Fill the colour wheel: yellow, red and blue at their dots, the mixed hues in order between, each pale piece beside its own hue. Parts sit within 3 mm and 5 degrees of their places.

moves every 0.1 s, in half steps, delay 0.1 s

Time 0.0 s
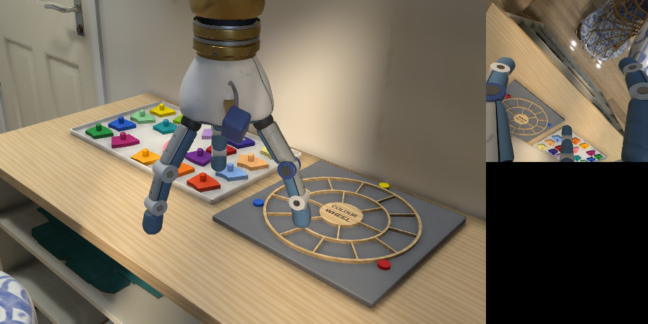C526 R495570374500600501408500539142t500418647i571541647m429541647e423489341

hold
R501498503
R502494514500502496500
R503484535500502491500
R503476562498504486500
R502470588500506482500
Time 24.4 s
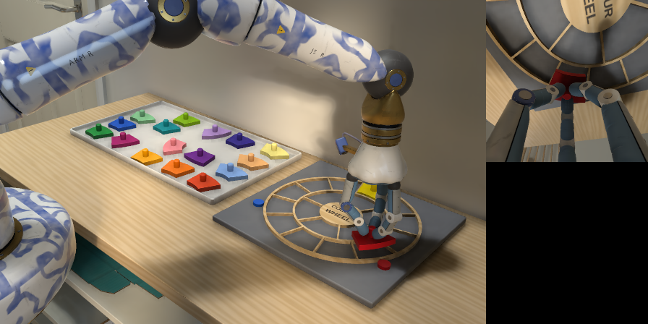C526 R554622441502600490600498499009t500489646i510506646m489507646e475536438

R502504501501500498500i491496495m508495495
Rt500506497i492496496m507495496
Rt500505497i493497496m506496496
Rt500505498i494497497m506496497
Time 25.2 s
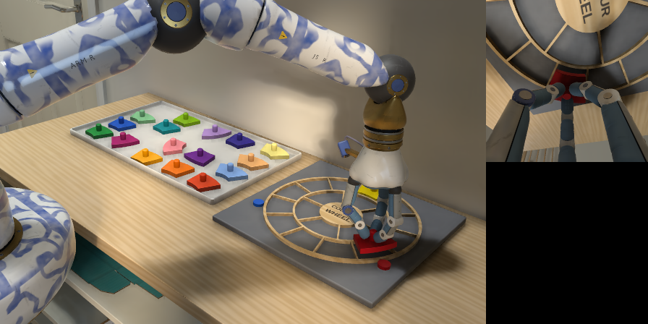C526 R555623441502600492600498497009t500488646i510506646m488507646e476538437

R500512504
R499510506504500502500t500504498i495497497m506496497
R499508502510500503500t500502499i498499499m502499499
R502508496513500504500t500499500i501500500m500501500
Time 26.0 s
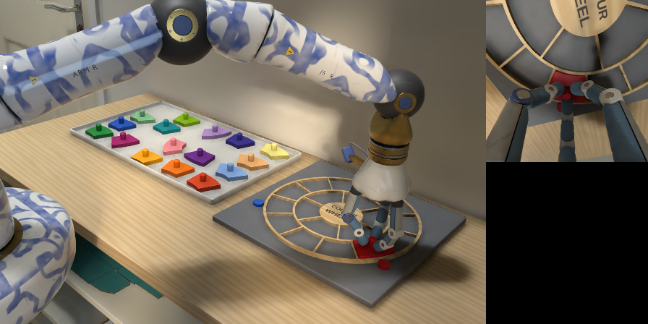C526 R555627442499600502600501496014t500486646i512507646m486509646e478541433

Rt500496500i503502500m498501500
hold
R498498499i502501500
R498488499t500499500
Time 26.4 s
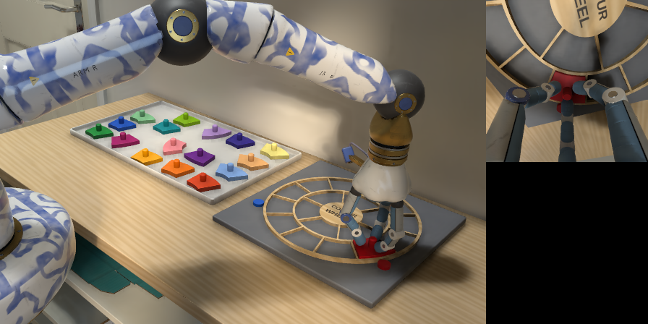C526 R555627442499600502600501496020t500482646i515509646m484510646e478541433

R499476502t500499500
R495458506
R483448516
R462460537
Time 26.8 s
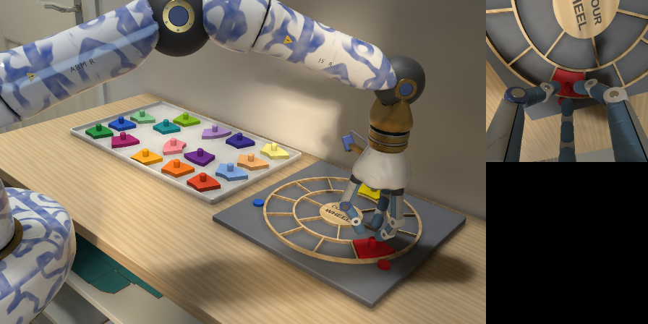C526 R554621443499600502600501496022t500481646i516510646m484510646e477538433

R441478558e453444541
R425492577500500500500e443444552
R414496585
R409498589
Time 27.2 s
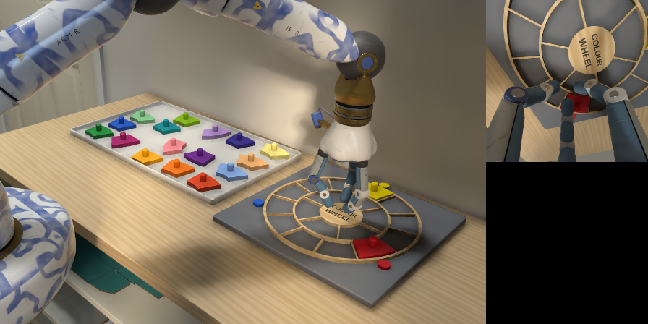C526 R540617456500600502600500496022t500481646i516510646m484510646e467526441

R409500591502500501500
R409500589
R410500587
R409500589500500500500
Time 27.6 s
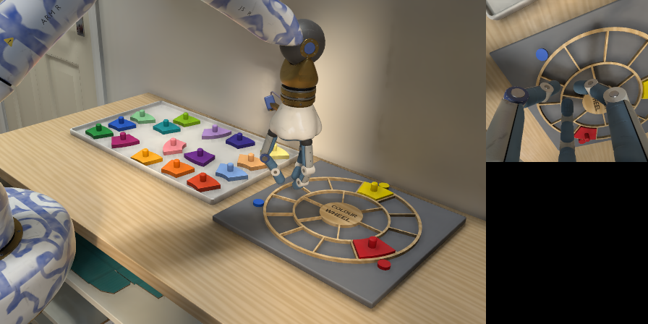C526 R520617476500600503600500496022t500481646i516510646m484510646e454517450

R410500592
R411498590
R411498590502500501500
R409500589
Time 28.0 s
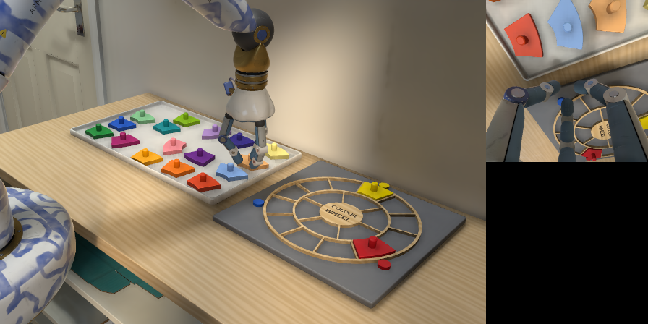C526 R501617496500600503600500496022t500481646i516510646m484510646e442512457

R409500589
R409500589
R411500590
R411500590503500499500
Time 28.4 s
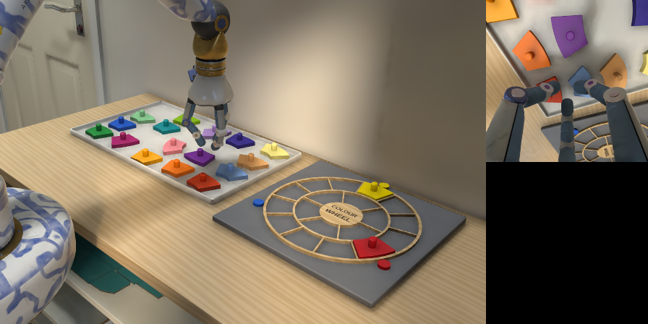C526 R481617515500600503600500496022t500481646i516510646m484510646e431512464

R411500590
R409500589
R412500588
R411500590
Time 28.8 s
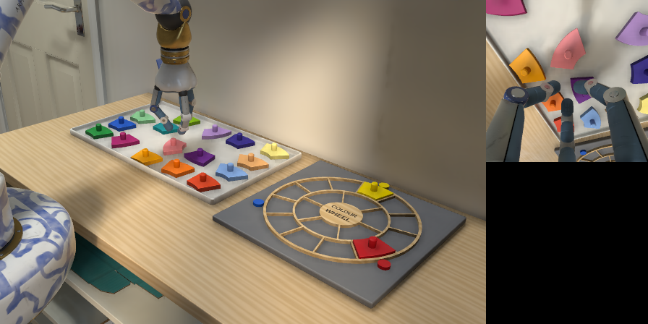C526 R461617535500600504600500496022t500481646i516510646m484510646e421516472

R409500589503500499500
R409500589
R411500590
R412502588
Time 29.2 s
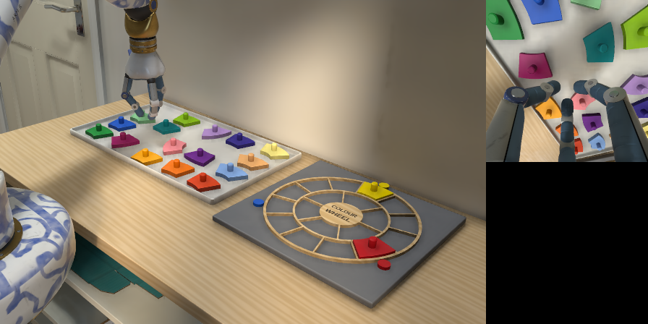C526 R441617555501600504600499496022t500481646i516510646m484510646e413524480

R416504586503500499500
R430516570
R448528552
R471528532
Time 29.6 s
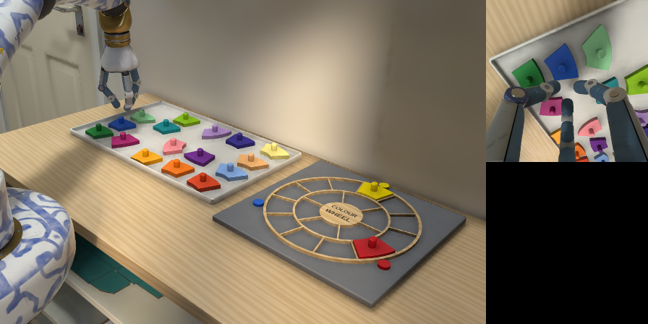C526 R424619571501600504600499496022t500481646i516510646m484510646e407540489

R488520514
R498510504
hold
hold
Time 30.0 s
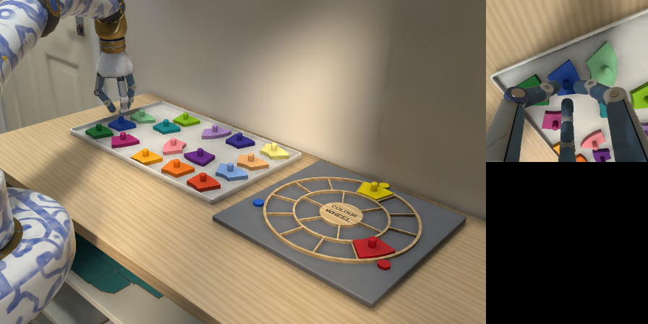C526 R422623574501600505600499496022t500481646i516510646m484510646e407548492

R500498500
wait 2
R501508498
R501516498
R501522498
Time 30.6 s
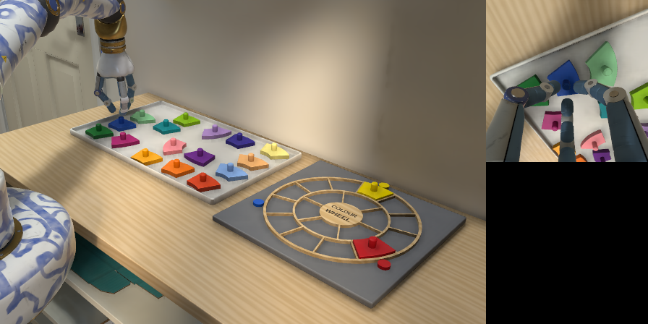C526 R422624574501600505600499496022t500481646i516510646m484510646e407548492

R501526498
R500522500
R498514499t500502500i498499500m501499500
Rt500504500i496498500m503498500
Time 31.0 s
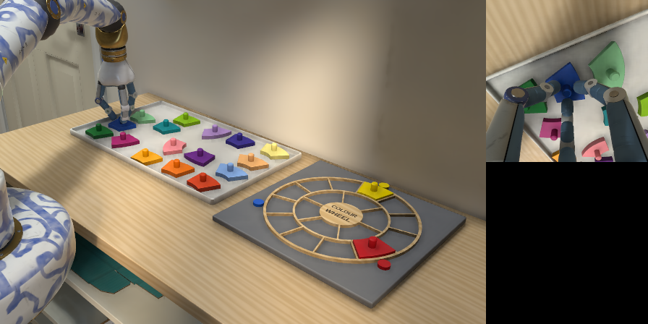C526 R422629574501600505600499496022t500481646i516510646m484510646e407550492

R500500500t500504500
Rt500504500i496498500m503498500
Rt500501500i500499500m500499500
Rt500506497i493495496m507496496
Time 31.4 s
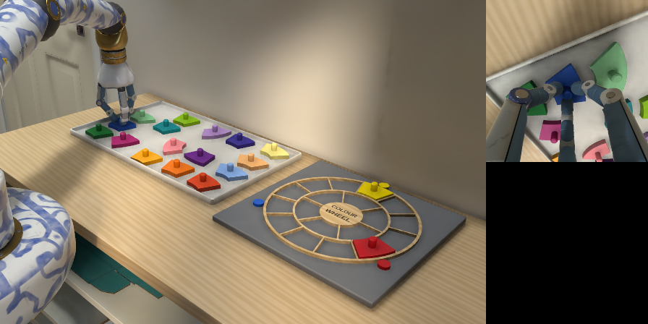C526 R422630574501600505600499496014t500485646i513508646m487508646e407550492

Rt500512494i485491491m515491491
Rt500516492i480489487m520489488
R500498500t500516491i479489486m520488487
R500490500
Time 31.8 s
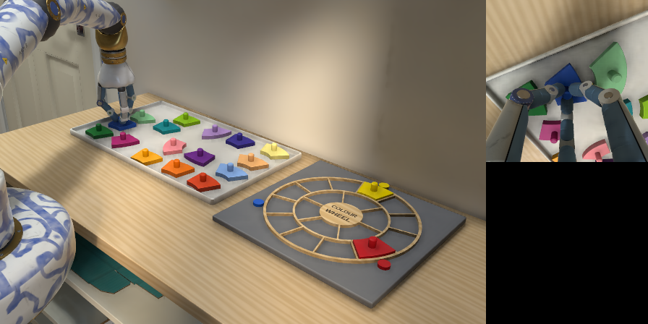C526 R422630574501600505600499496008t500488645i510506645m489506645e407550492

R501476498500498500500t500515492i481490488m519489488
R506454492500496500500t500514492m518489488
R518438482500490500500i482490488
R539446461500478500500t500513493i482490489m517489489
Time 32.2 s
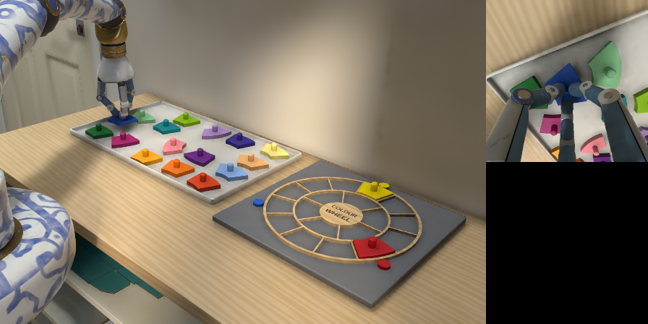C526 R422624573501600505600499497008t500489645i510506645m489506645e407546491

R559466438500464500500e510414462
R576482422501454498500i483491489m517490489e522414455
R585492413501448498500e538422450
R590498408500446500500
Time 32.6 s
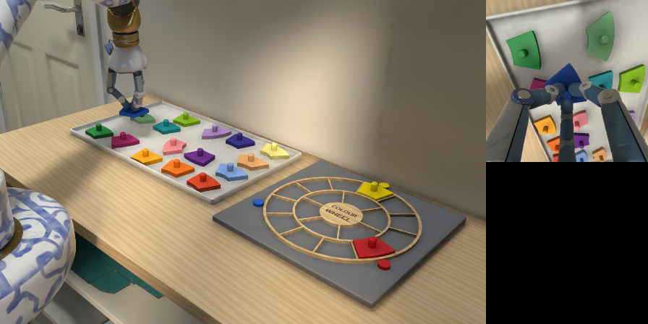C526 R434616562500600507598498522008t500488645i510505645m489506645e410529484

R591500406500446500500i484491490m516490490
R588500407500446500500
R590500408500446500500t500512494i484492490
R590500408500444500500
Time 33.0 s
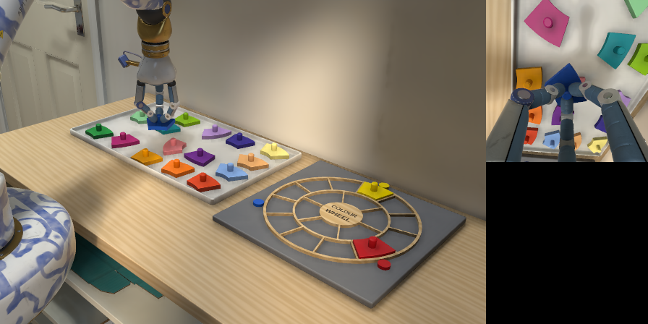C526 R454616542498600508581497558008t500488645i510505645m489506645e421516472

R590500408500444500500
R590498408502444501500m515491491
R589498410501446503500
R590500408499446502500
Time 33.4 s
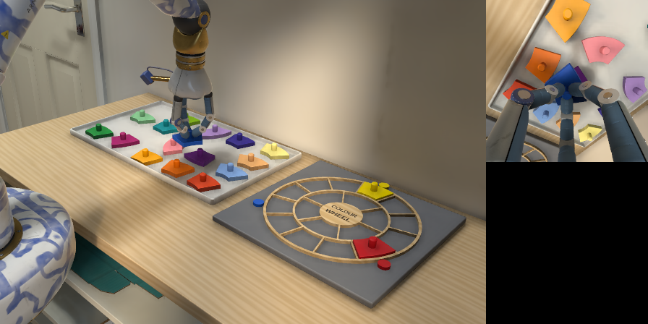C526 R473616522495600508550495586008t500488645i510505645m489506645e435511461

R591500409499446502500t500511494i485492491
R589500410501446503500
R589500410502446501500
R589500410502444501500
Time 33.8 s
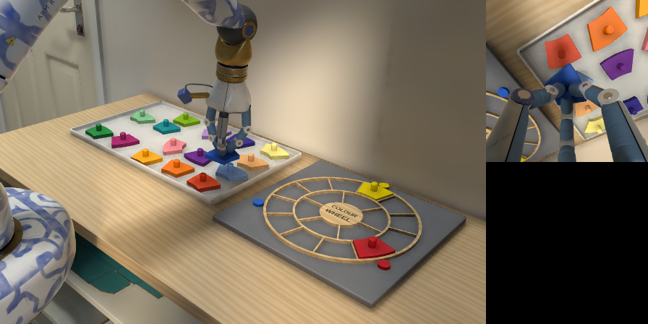C526 R493616502490599506512495599008t500488645i510506645m489506645e448511450

R588498412499446502500
R583502418499452502500
R570506430499458502500
R545520453500470500500
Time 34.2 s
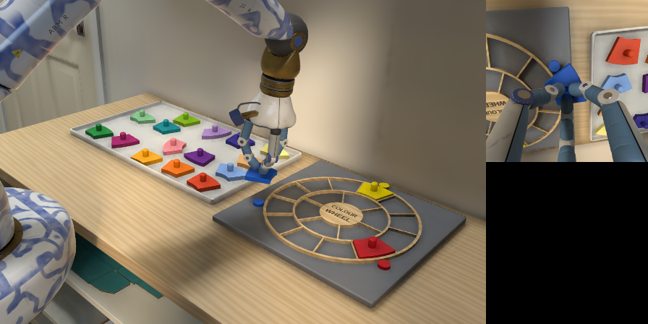C526 R512616483487599503473494596008t500488645i510506645m489506645e459516441

R523534476500484500500
R509532491500494500500
R504522497
R500512500
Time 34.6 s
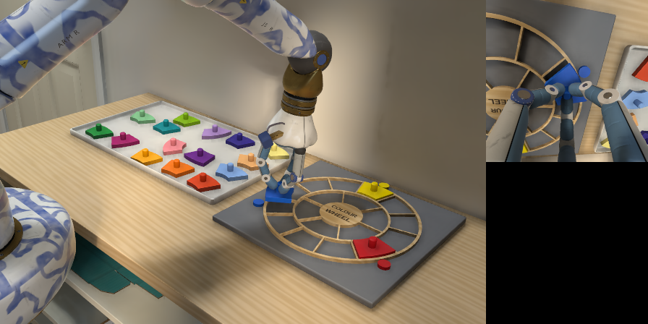C526 R518622476486599501459493591008t500488645i510506645m489506645e465521438

hold
hold
hold
R498504499499504497500
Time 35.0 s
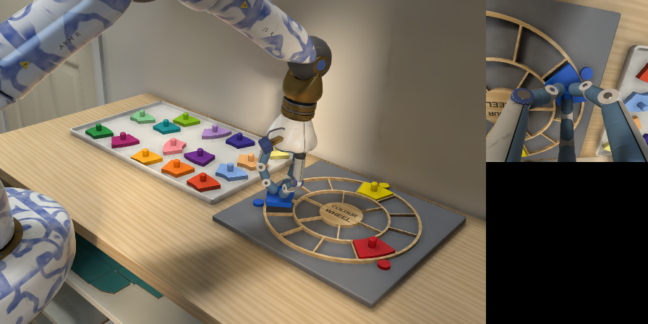C526 R518623475487599501459493591008t500488645i510506645m489506645e465522438

R499510497497508496500i486493491m514491491
R502512496497506496500
R505512498500502496500t500509496i489495494m511493494
R502510501498500490500t500503498i496498498m504498498
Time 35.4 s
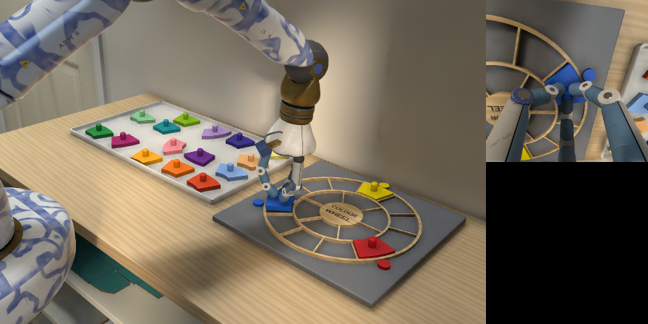C526 R519626475489599500463496593008t500488645i510506645m489506645e465522439

R497508501496500485500t500499500i501500500m499500500
R496504500497500487500t500499500i501500500m499501500
R497504501t500498500i501501500m499501500
R499502502499500497500t500498500i502501500m498501500
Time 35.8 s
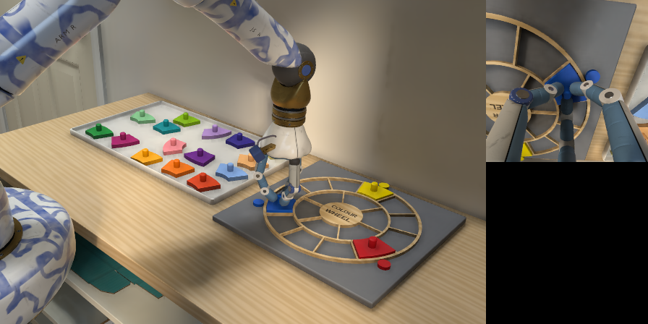C526 R519627475497600499462500593012t500486646i512506646m487507646e463519441

R500500500t500497500
Ri502501500
Rt500498500i502502500m499501500
R500498500t500498500i502502500m498501500
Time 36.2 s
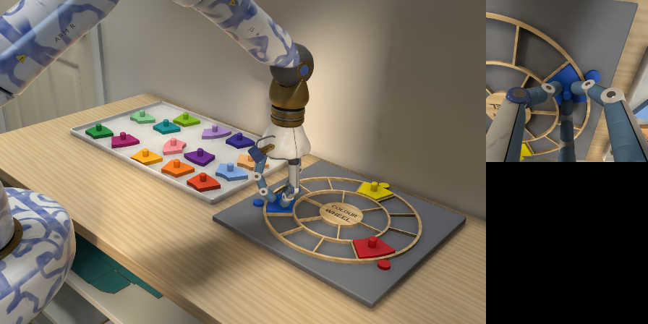C526 R519627475498600498462501593017t500483646i514507646m486508646e462519441

R500490500i502502501m498501501
R497478501
R493460505t500499501
R482448514500502500500i501500500e471472504
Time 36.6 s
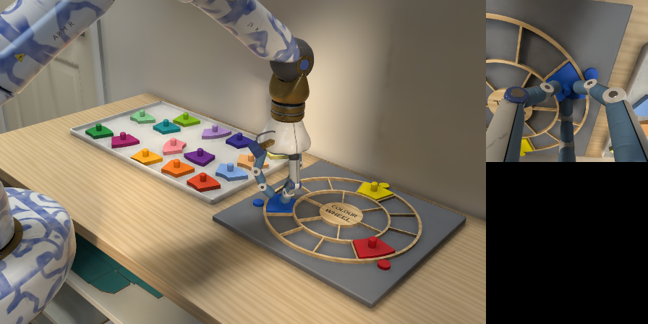C526 R518624475498600498462501593021t500482646i516509647m484509647e461518441

R460458532
R436478553500502500500
R418492567500504500500
R407498577500506500500
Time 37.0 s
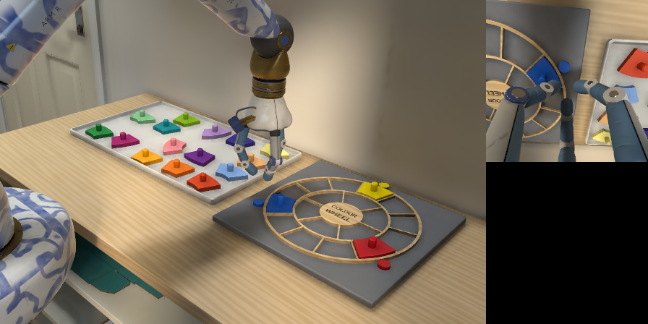C526 R508617484499600499464501593022t500481647i516509646m483509647e454512443

R403500579
R403500579500504500500
R403500579502506501500
R403500579502506501500
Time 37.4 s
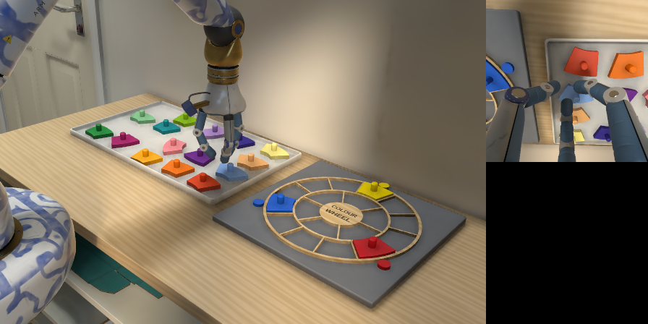C526 R487617501499600499468501595022t500481647i517509646m483509647e444508450

R403500579500504500500
R402500581501504498500
R403500579503504499500
R401500579502506501500
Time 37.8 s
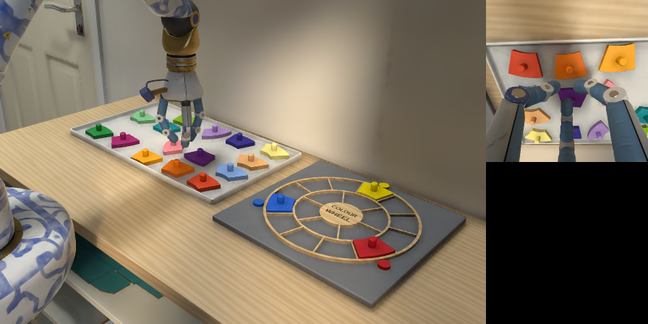C526 R465617519500600499471501596022t500481647i517509646m483509647e435509458

R403500579500506500500
R402500581501504498500
R403500579503504499500
R408504575502504501500
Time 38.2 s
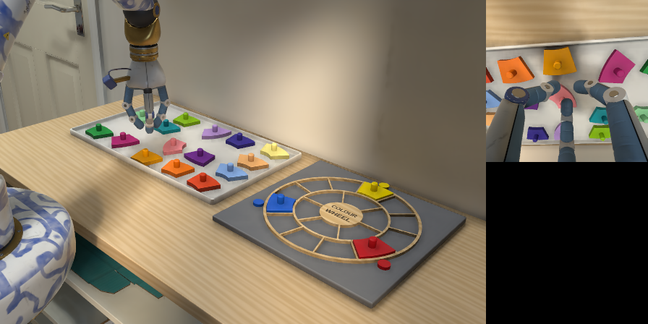C526 R444617536500600499475501597022t500481647i517509646m483509647e425512468

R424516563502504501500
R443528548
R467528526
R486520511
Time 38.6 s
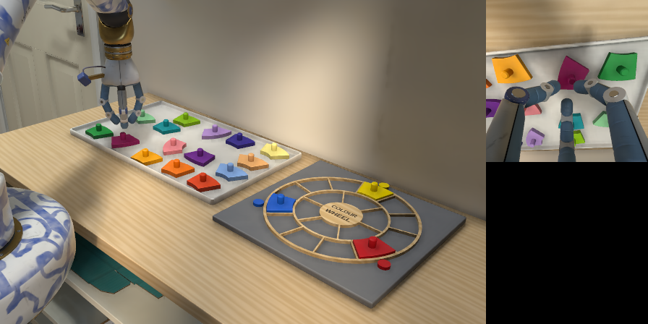C526 R429621548500600499477501597022t500481647i517509646m483509647e418520476

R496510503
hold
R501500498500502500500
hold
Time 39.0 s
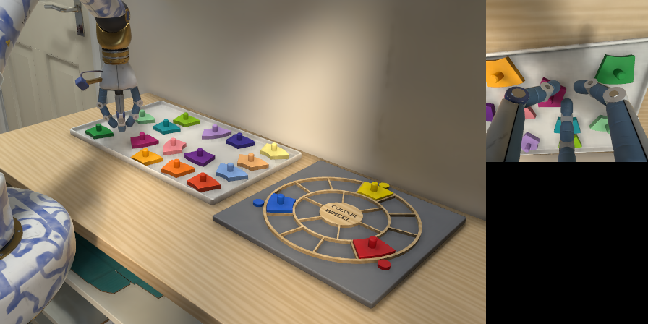C526 R428623549500600500477500597022t500481647i517509646m483509647e417522478

hold
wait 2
R509500500
R522498500
R540498500
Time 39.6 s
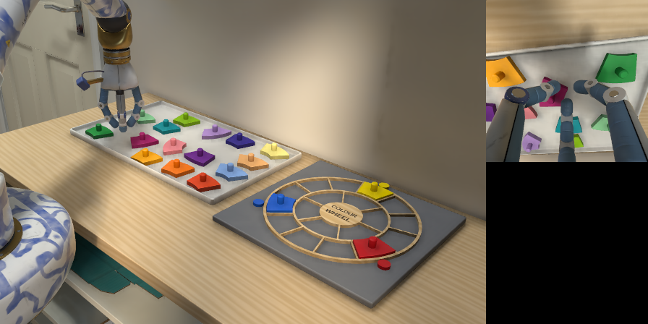C526 R429623549500600500478500598022t500481647i517509646m483509647e418522478

R551500501
R544500501
R529500501
R513498500
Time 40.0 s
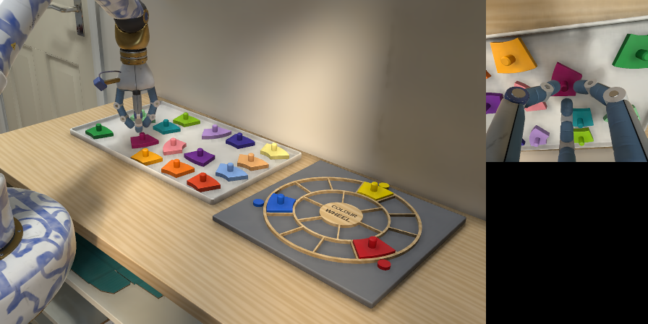C526 R439623549500600500478500598022t500481647i517509646m483509647e422524478

hold
hold
R500508500
R500516500
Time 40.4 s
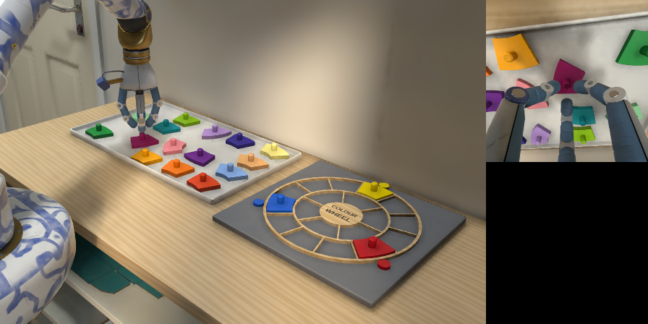C526 R440623549500600500478500598022t500481647i517509646m483509647e423524478

R500522500
R500524500
R500520500
R500512500t500503500i498499500m503499500
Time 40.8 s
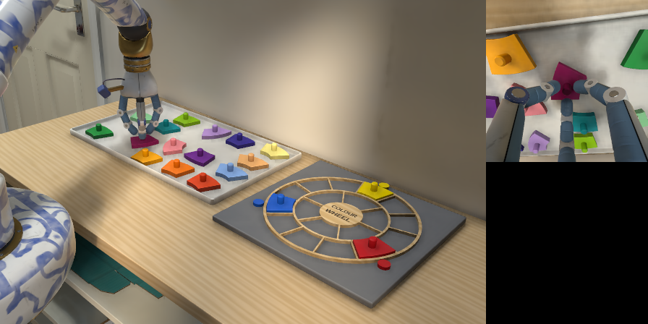C526 R440628549500600500478500598022t500481647i517509646m483509647e423526479

R500506500t500506500i496498500m505498500
Rm505498500
Rt500504500i496498500m504498500
Rt500505498i494497497m506496497
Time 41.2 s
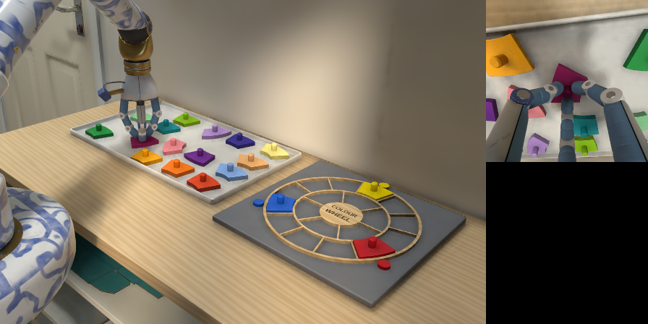C526 R440629549500600500478500598013t500486647i513508647m488508647e424527480

Rt500509496i489494495m511493494
R498498499t500507497i492496496m508495496
R498488499t500505497i494497497m506496496
R501474498t500504498i495497497m506497497
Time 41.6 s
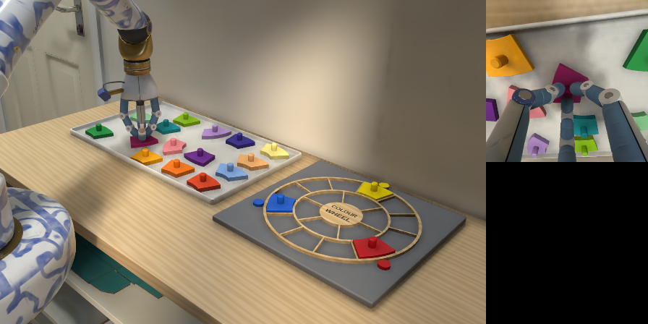C526 R439629549500600500478500598009t500488646i511507646m489507646e423527480

R509452491m505497497
R520436478500504500500m506497497
R543448452498510499500t500505498i494496497e504454464
R566470430498514499500t500506497m507496496
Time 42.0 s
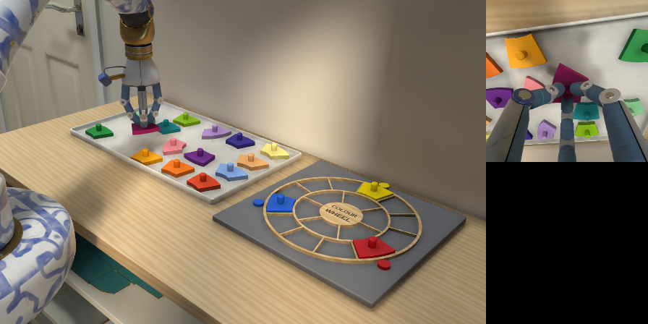C526 R443618546500600500480500598010t500488646i512507646m489507646e424521476

R580488414498516499500i493496496m508496496
R590496404496518500500i492496496m508495496
R590498402496520500500t500507497i492495496
R591500400496520498500i491495495m509494495
